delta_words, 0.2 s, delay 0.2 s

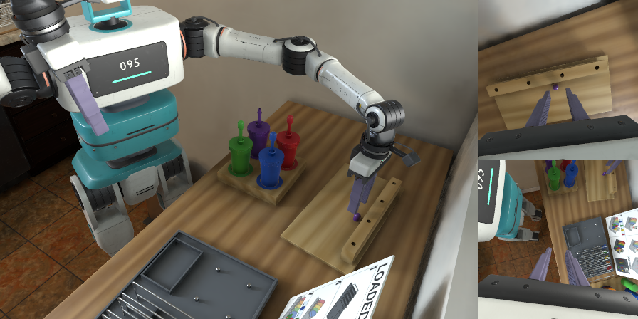R -257 350 552, 15 98 10, 59 0 -81, 36. L 308 656 655, -1 100 0, -68 0 -74, 40. Base. Camera 1578, 0 62 79, 100 -1 0

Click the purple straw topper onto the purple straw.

R right 0 L right 8 down 9 away 1 ccw 2 tipright 1 B500500500
